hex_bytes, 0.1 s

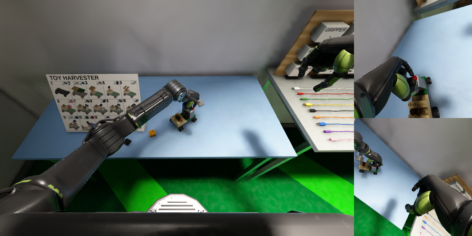R 357 246 305, 0 100 -1, -17 1 99, 27, tips 15 17 124, 15 76 125, 6 43 74, -10 41 66, -21 39 60. L 79 566 470, 5 100 -2, -60 1 -80, 3, tips 17 -33 107, 19 -58 108, 7 -45 62, -10 -43 56, -22 -42 51. Base. Head 0 54. Camera 1419, 0 81 59, 100 0 0

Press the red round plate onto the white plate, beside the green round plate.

800800800800800800B6F8008008008008008008008008008008008008008008007FF7FE80C7EC7F77FFFFF800800800800800800800800800800800800800800800800800800800800
